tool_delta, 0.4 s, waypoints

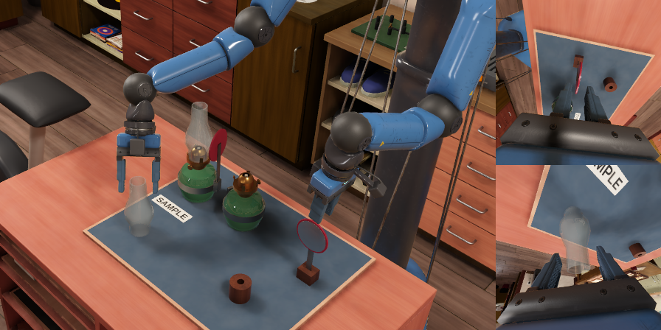R -191 975 1208, 2 87 -49, 100 0 4, 66. L 207 893 1056, -11 98 14, -68 3 -73, 27. Base. Camera 1897, 4 60 80, 100 -6 0

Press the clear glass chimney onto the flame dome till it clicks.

R500500503500500500461 L500500500
